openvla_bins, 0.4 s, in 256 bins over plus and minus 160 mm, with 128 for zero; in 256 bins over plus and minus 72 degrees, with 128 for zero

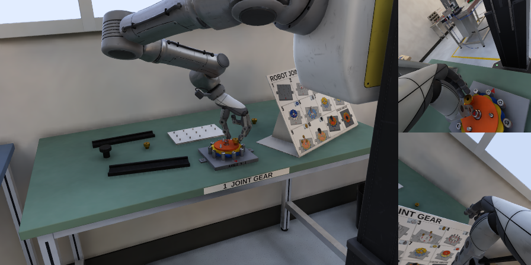R 509 -347 1229, 5 93 37, -35 -33 88, 104, tips 9 -10 133, 25 112 135, 7 113 135, -11 113 131. L 121 11 1128, 3 93 37, -97 -6 23, 24, tips 15 -31 134, 26 -72 135, 7 -71 135, -11 -43 69. Base. Camera 514, -5 -93 -37

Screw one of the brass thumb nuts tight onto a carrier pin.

128 128 128 128 128 128 255 128 128 128 128 128 128 128 128 128 128 128 128 129 129 127 124 62 101 60 128 128 128 128 128 128 128 128 128 128 128 128 128 128 128
